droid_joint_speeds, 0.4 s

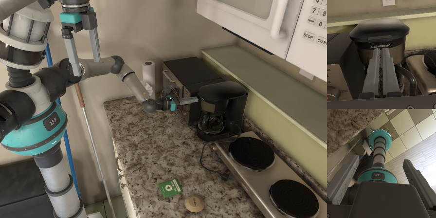R joints 162 7 -118 67 -20 109 -127, 278 1 627, 0 0 -100, 0 -100 0, 80. L joints 30 76 -63 103 -30 -68 -61, 474 508 249, 79 62 -4, 62 -79 0, 3. Torso joints 550. Camera 676 -497 907, -28 77 -58, 94 34 0

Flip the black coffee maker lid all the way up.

[0.00, 0.00, 0.00, 0.01, 0.00, -0.01, 0.00, 0.00, 0.18, 0.07, -0.01, 0.01, 0.14, 0.09, -0.12, 1.00, 0.002]
